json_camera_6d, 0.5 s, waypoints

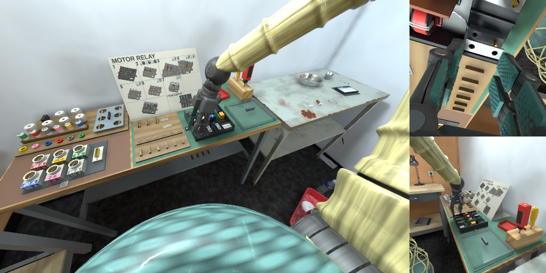R -37 -48 589, -35 72 60, 37 69 -62, 41. Camera 482, 0 -67 -74
{"arm": {"position": [-0.037, -0.048, 0.589], "rotation": [0.862, -0.003, 0.507, 0.369, 0.690, -0.623], "gripper": 0.041}}

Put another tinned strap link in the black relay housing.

{"arm": {"position": [-0.035, -0.047, 0.592], "rotation": [0.864, -0.002, 0.504, 0.365, 0.691, -0.624], "gripper": 0.031}}
